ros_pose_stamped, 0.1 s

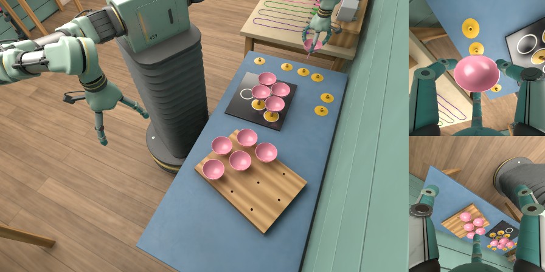R 437 -328 386, 0 0 -100, -57 82 0, 142, tips 0 -82 147, 71 41 147, -71 41 147. L 407 627 179, 0 0 -100, 54 -84 0, 78, tips 0 46 146, 41 -24 146, -41 -23 146. Base. Camera 967 -319 952, -48 25 -84, 56 83 -8
right_pose: {position: {x: 0.4372, y: -0.3282, z: 0.3860}, orientation: {x: -0.300, y: 0.954, z: 0.000, w: 0.001}}
right_gripper: {position: 0.1421}
right_thumb: {thumb_x: 0.0000, thumb_y: -0.0818, thumb_z: 0.1467}
right_index: {index_x: 0.0707, index_y: 0.0408, index_z: 0.1467}
right_middle: {middle_x: -0.0707, middle_y: 0.0408, middle_z: 0.1467}
left_pose: {position: {x: 0.4066, y: 0.6269, z: 0.1790}, orientation: {x: 0.959, y: 0.283, z: -0.003, w: 0.002}}
left_gripper: {position: 0.0778}
left_thumb: {thumb_x: 0.0000, thumb_y: 0.0463, thumb_z: 0.1462}
left_index: {index_x: 0.0408, index_y: -0.0237, index_z: 0.1463}
left_middle: {middle_x: -0.0410, middle_y: -0.0235, middle_z: 0.1464}
base: {forward: 0.0000, left: 0.0000, turn_left: 0.000}

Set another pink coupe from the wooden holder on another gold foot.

right_pose: {position: {x: 0.4374, y: -0.3283, z: 0.3859}, orientation: {x: -0.300, y: 0.954, z: 0.000, w: 0.000}}
left_pose: {position: {x: 0.4056, y: 0.6312, z: 0.1618}, orientation: {x: 0.963, y: 0.270, z: 0.002, w: 0.000}}
left_gripper: {position: 0.0630}
left_thumb: {thumb_x: 0.0000, thumb_y: 0.0333, thumb_z: 0.1436}
left_index: {index_x: 0.0232, index_y: -0.0146, index_z: 0.1433}
left_middle: {middle_x: -0.0236, middle_y: -0.0130, middle_z: 0.1434}
base: {forward: -0.0001, left: 0.0001, turn_left: 0.000}
